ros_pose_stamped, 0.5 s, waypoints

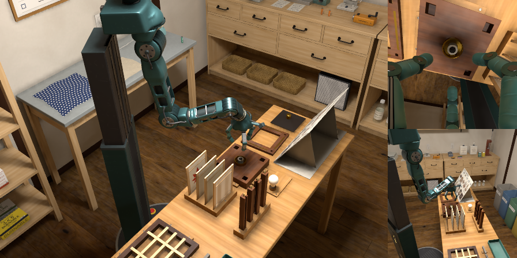R 437 10 169, 1 0 -100, -77 -63 0, 70, tips 0 -43 152, 38 22 152, -38 22 152. Base. Camera 342 -1400 1407, -6 77 -63, 100 4 -5
pose: {position: {x: 0.4371, y: 0.0099, z: 0.1692}, orientation: {x: 0.904, y: -0.428, z: 0.004, w: 0.001}}
gripper: {position: 0.0699}
thumb: {thumb_x: 0.0000, thumb_y: -0.0428, thumb_z: 0.1522}
index: {index_x: 0.0377, index_y: 0.0218, index_z: 0.1521}
middle: {middle_x: -0.0376, middle_y: 0.0217, middle_z: 0.1519}
base: {forward: 0.0000, left: 0.0000, turn_left: 0.000}

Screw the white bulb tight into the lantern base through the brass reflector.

pose: {position: {x: 0.4771, y: -0.0319, z: 0.1694}, orientation: {x: 0.979, y: -0.177, z: 0.058, w: 0.083}}
gripper: {position: 0.0635}
thumb: {thumb_x: 0.0000, thumb_y: -0.0399, thumb_z: 0.1523}
index: {index_x: 0.0352, index_y: 0.0203, index_z: 0.1525}
middle: {middle_x: -0.0358, middle_y: 0.0204, middle_z: 0.1528}
base: {forward: 0.0002, left: 0.0000, turn_left: 0.000}
